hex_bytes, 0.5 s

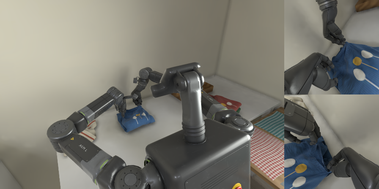R -52 617 897, 19 90 -38, -82 36 45, 0, tips 11 49 122, 21 47 124, 3 61 125, -13 49 121, -27 51 109. L -145 613 806, 0 100 -1, 2 -1 -100, 30, tips 14 -24 124, 21 -69 125, 3 -69 125, -13 -70 121, -27 -72 109. Base. Camera 675, -2 51 86, 100 5 0

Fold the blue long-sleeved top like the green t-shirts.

800800800800800800FF18008008008008008008008008008008008008008008008088068C680B7E981CB12800800800800800800800800800800800800800800800800800800
